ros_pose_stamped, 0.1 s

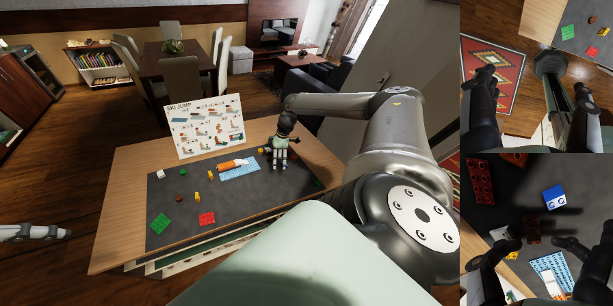R 452 -547 60, 2 2 -100, -84 54 0, 43, tips 0 -31 129, 23 102 129, 0 30 131, -23 100 131. L 351 249 384, 0 0 -100, 0 -100 0, 126, tips 0 76 145, 23 -74 147, 0 -74 147, -23 -74 147. Base. Head -33 48. Camera 120 -44 688, 56 -36 -74, -54 -84 0
right_pose: {position: {x: 0.4522, y: -0.5471, z: 0.0604}, orientation: {x: -0.480, y: 0.877, z: 0.003, w: 0.010}}
right_gripper: {position: 0.0434}
right_thumb: {thumb_x: 0.0000, thumb_y: -0.0312, thumb_z: 0.1287}
right_index: {index_x: 0.0230, index_y: 0.1024, index_z: 0.1290}
right_middle: {middle_x: 0.0000, middle_y: 0.0298, middle_z: 0.1308}
right_ring: {ring_x: -0.0230, ring_y: 0.1001, ring_z: 0.1315}
left_pose: {position: {x: 0.3512, y: 0.2492, z: 0.3844}, orientation: {x: 1.000, y: 0.000, z: -0.001, w: 0.002}}
left_gripper: {position: 0.1261}
left_thumb: {thumb_x: 0.0000, thumb_y: 0.0757, thumb_z: 0.1449}
left_index: {index_x: 0.0230, index_y: -0.0741, index_z: 0.1465}
left_middle: {middle_x: 0.0000, middle_y: -0.0741, middle_z: 0.1465}
left_ring: {ring_x: -0.0230, ring_y: -0.0741, ring_z: 0.1465}
base: {forward: 0.0000, left: 0.0000, turn_left: 0.000}
head: {pan: -0.570, tilt: 0.834}

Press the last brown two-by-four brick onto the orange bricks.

right_pose: {position: {x: 0.4520, y: -0.5461, z: 0.0610}, orientation: {x: -0.479, y: 0.878, z: 0.003, w: 0.010}}
right_gripper: {position: 0.0435}
right_index: {index_x: 0.0230, index_y: 0.1021, index_z: 0.1292}
right_middle: {middle_x: 0.0000, middle_y: 0.0297, middle_z: 0.1301}
right_ring: {ring_x: -0.0230, ring_y: 0.1027, ring_z: 0.1290}
left_pose: {position: {x: 0.3509, y: 0.2494, z: 0.3843}, orientation: {x: 1.000, y: 0.000, z: -0.001, w: 0.003}}
head: {pan: -0.569, tilt: 0.834}
